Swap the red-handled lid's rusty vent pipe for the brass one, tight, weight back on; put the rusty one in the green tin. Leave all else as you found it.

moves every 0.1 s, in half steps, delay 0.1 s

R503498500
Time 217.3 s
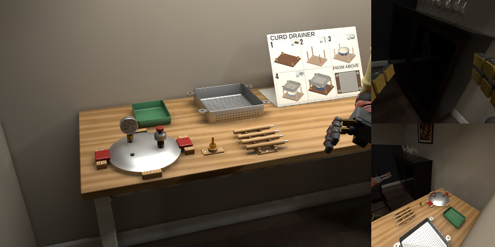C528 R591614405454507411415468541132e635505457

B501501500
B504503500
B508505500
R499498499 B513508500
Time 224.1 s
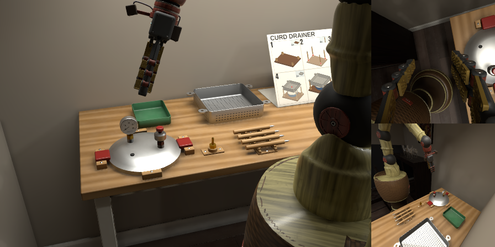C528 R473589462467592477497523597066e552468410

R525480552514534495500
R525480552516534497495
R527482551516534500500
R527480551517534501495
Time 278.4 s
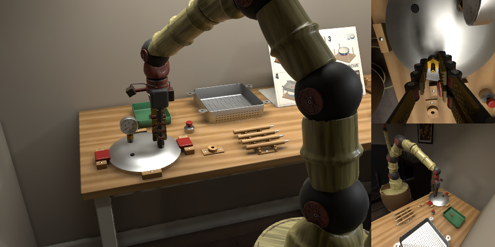C528 R477651499500600499502501600019e536529429

R501500499500606500500
R501500499500568500500
R501500499501526501500
hold
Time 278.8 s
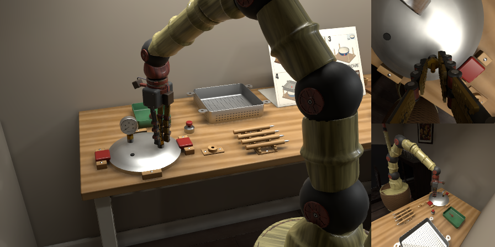C528 R477651499500600500558501582019e536529429

Re491498508
hold
hold
R501496499
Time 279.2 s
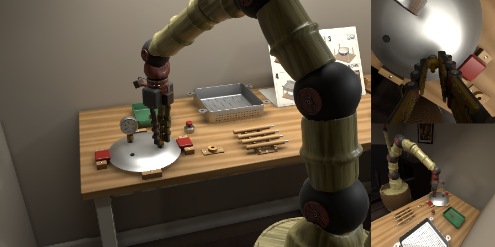C528 R477651499499600500558501581019e536529429

hold
hold
hold
R501496499500500500510
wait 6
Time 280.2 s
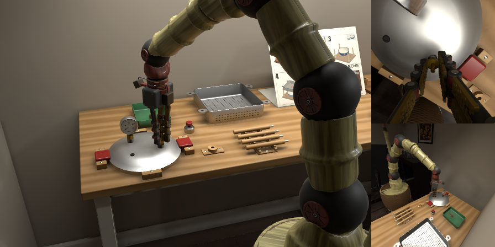C528 R477651499499600500558501581019e536529429

hold
hold
hold
R500498497500498500500
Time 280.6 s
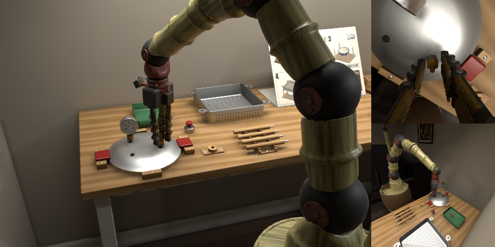C528 R477651499499600500558501581029e536529429

R500498497500464500500
R500500497500422500500
R500498497500396500500
R500498497500390500500
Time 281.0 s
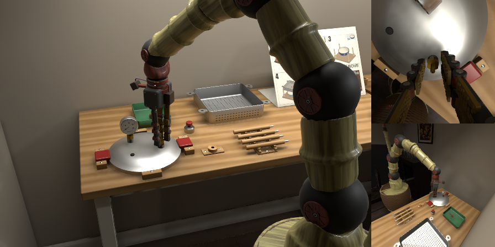C528 R477651499500600499525501597029e536529429

R501496499500390500500
R503496497501392499500
R503496497503392500500
R502496496500390500500
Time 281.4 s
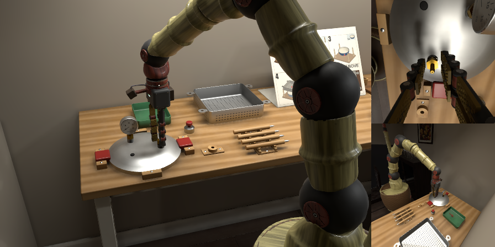C528 R477651499500600499447501585029e536529429

R500496497500390500500
R499496499500390500500
R501496499500392500500
R503496497500392500500
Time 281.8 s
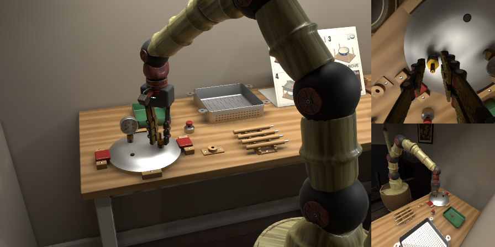C528 R477651499500600499402501521029e536529429

R503496497501390499500
R500496497501390499500
R500496497500390500500
R500498497500392500500
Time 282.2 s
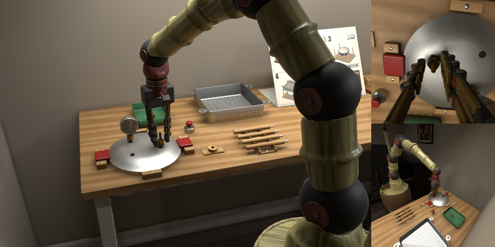C528 R477651499501600500417501444029e536529429

R501498499500392500500
R501496499501390499500
R501496499503390500500
R500496497500390500500
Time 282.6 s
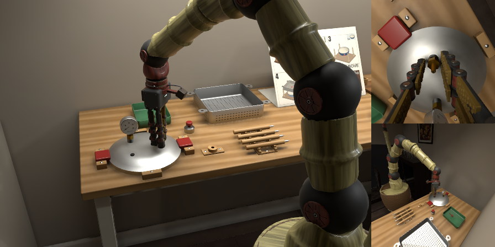C528 R477651499501600500483501401029e536529428

R500496497500392500500
R500496497500392500500
R501496499501390499500
R501496499501390499500
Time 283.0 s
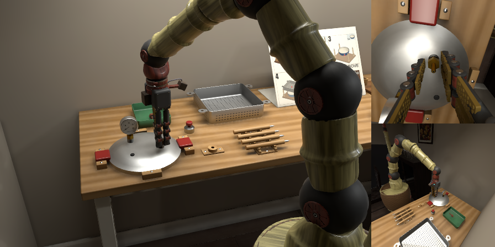C528 R477651499500600500559500419029e536529428

R500496497500390500500
R502496496500394500500
R501496499501428501500
R501496499501470501500
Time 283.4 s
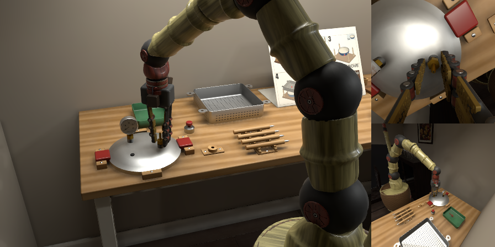C528 R477651499500600500599500484029e536529428

R502496496500494500500
R502496496500500500491
hold
hold
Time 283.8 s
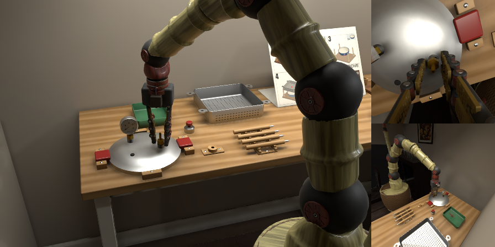C528 R477651499499600500600501490029e537529428

hold
hold
hold
R501496499500502500490
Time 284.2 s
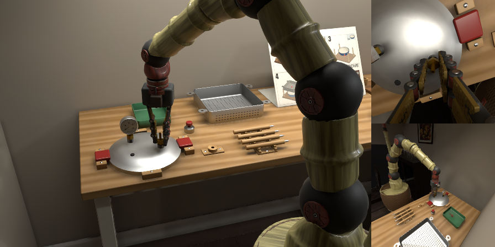C528 R477651499499600500599501490020e537529428

R500496497500536500500
R500496497500580500500
R500496497500604500500
R501496499500608500500
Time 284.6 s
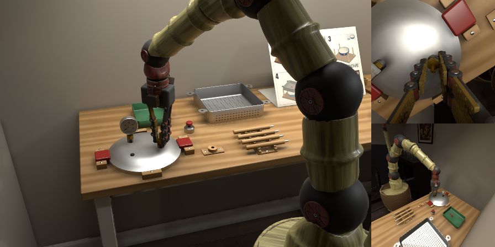C528 R477651499500600501584500445019e537529428

R501496499500608500500
R501496499499610501500
R500496500499610501500
R500496500500610500500
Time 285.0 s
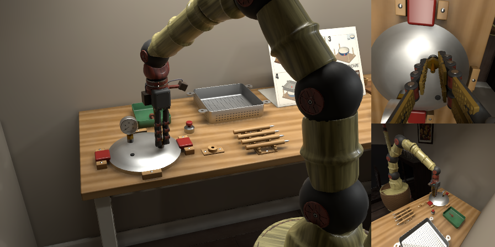C528 R477651499500600500519500402019e536529428

R500496497500608500500
R500496497501608501500
R500496497501610501500
R501496499499610501500
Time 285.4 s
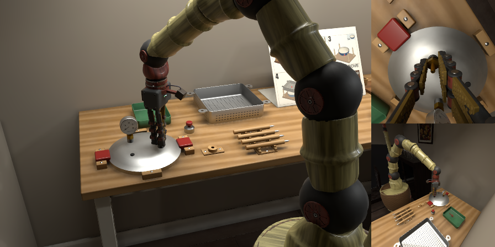C528 R477651499501600500442501418019e536529428

R501496499499610501500
R501496499501610501500
R500496497501610501500
R500496497501608501500
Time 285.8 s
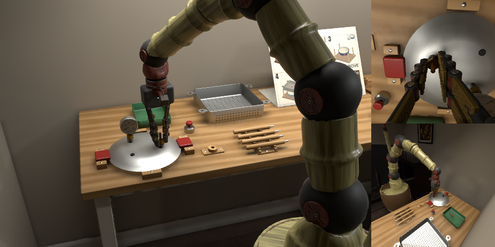C528 R477651499501600500401501486019e536530429

R501496499500608500500
R501496499499610501500
R501496499501610501500
R500496497501610501500
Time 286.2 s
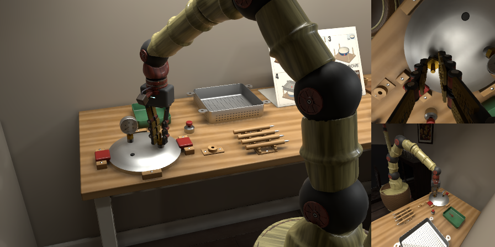C528 R477651499501600499421501561019e536530429

R500496497500610500500
R500496497500608500500
R502496496501608501500
R502496496501610501500
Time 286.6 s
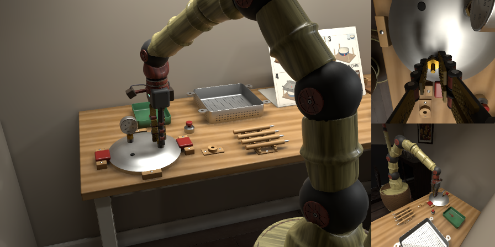C528 R477651499500600499489501599019e536530429

R500496497500610500500
R500496497499606501500
R500496497501574501500
hold
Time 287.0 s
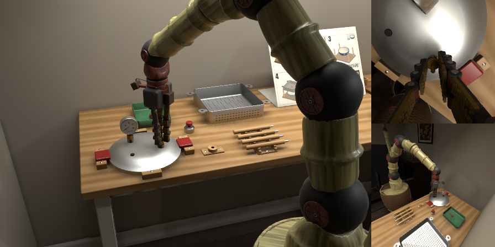C528 R477651499500600500556500583019e536529428

R500496497500506500500
hold
R501496499500500500510
hold
hold
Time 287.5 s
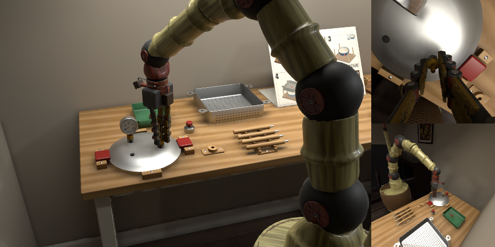C528 R477651499500600500559500581019e536529429

hold
hold
hold
R500498497500496500500
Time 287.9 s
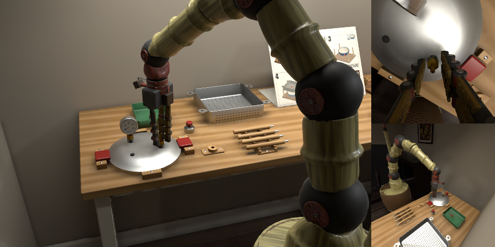C528 R477651499500600500558500581029e536530429

R500498497500464500500
R502496496500422500500
R503496497500398500500
R501496499500392500500
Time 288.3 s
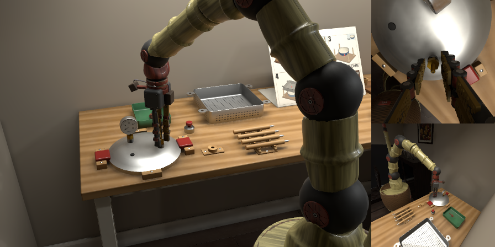C528 R477651499500600499515501599029e536530429

R501496499500390500500
R500496497500390500500
R502496496500390500500
R502496496500390500500
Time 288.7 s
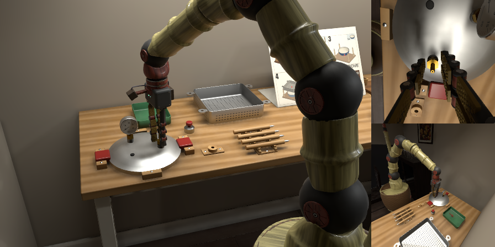C528 R477651499500600499439501579029e536530429

R501496499501390501500
R501496499501392501500
R501498499501392499500
R500498497501390499500
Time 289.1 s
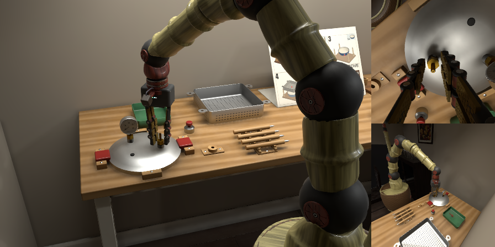C528 R477651499500600500401500511029e536530429

R500496497500390500500
R500496497500390500500
R501496499501392499500
R501496499501392499500
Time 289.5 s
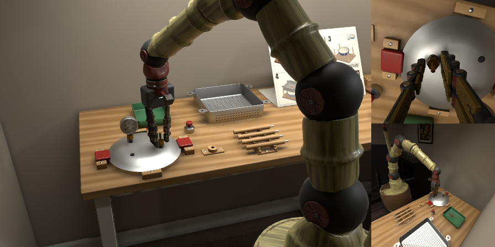C528 R477651499501600500423501436029e536530429

R500496497500390500500
R502496496500390500500
R503498497501390499500
R501496499501392499500
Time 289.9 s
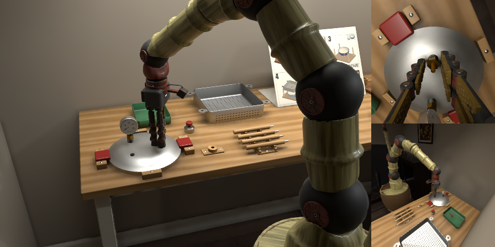C528 R477651499501600500494500400029e536530428

R500496497500392500500
R500496497500390500500
R501498499500390500500
R501498499501390501500
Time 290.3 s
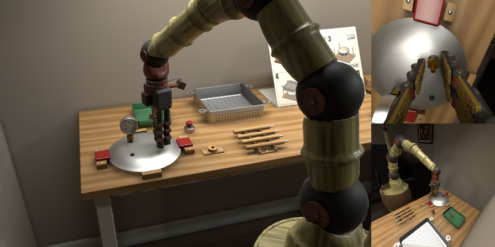C528 R477651499500600500568500426029e536530428

R500496497501392501500
R500496497501394499500
R500496497501426499500
R501498499500470500500
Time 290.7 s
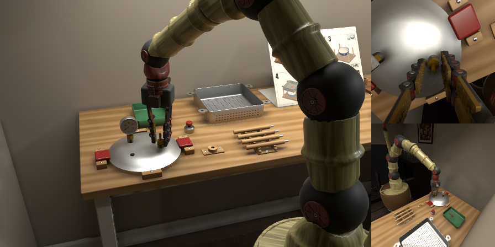C528 R477651499500600501599500488029e536530428

hold
R503496497500500500491
hold
R500496497
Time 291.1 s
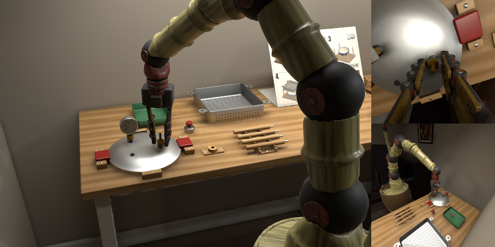C528 R477651499500600500600500490028e537530428

hold
hold
hold
R500496497500504500490
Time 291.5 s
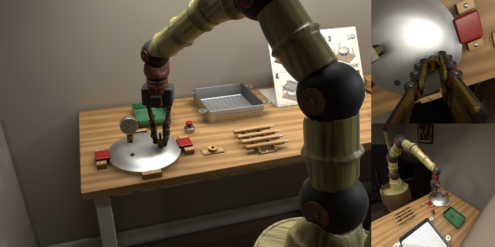C528 R477651499500600500600500490020e537530428

R500496497500536500500
R500496497501578501500
R500496497501602501500
R500496497499608501500
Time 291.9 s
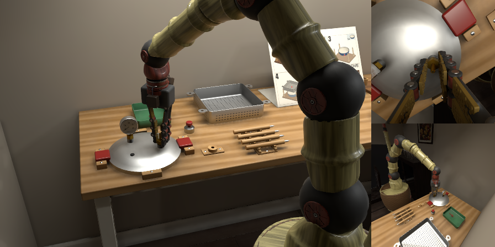C528 R477651499500600501584500446019e537530428

R501496499499610501500
R501496499500610500500
R501496499501610501500e493498507
R501496499500610503500
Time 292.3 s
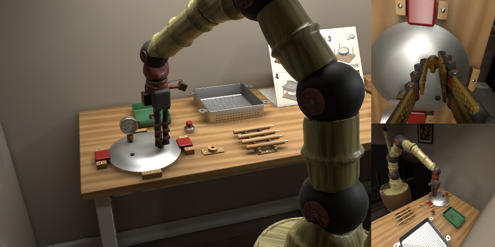C528 R477651499501600501519501402019e536529428

R501496499499608501500
R501496499500608500500
R501496499500610500500
R501496499500610500500
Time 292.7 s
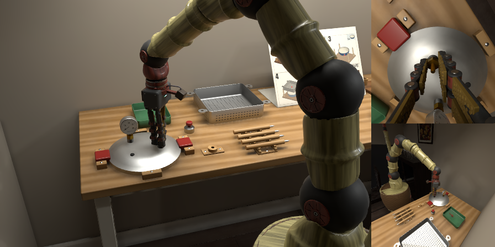C528 R477651499501600500442501418019e536529429

R501496499500610500500
R501496499501608501500
R501498499501608501500
R501498499500610500500
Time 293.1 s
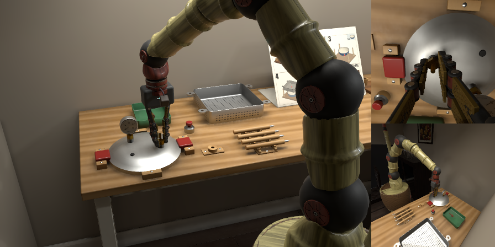C528 R477651499501600500401501484019e536529429

R501498499499610501500
R501498499500610503500
R501498499501610501500
R501498499500608500500
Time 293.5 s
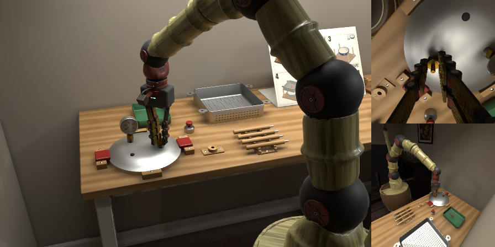C528 R477651499500600499421501561019e536529429

R501498499500608500500
R503498497500610500500
R503498497500610500500
R503498497500610500500
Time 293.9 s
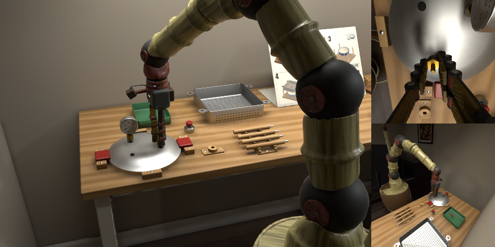C528 R477651499500600499489501599019e536529429

R503498497500608500500
R502498496500606500500
R502498496500574500500
hold
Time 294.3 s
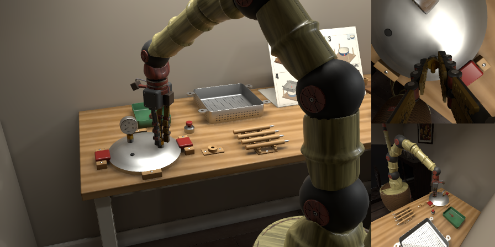C528 R477651499500600500556501583019e536529429

R502496496500506500500
hold
hold
R502496496500498500510
hold
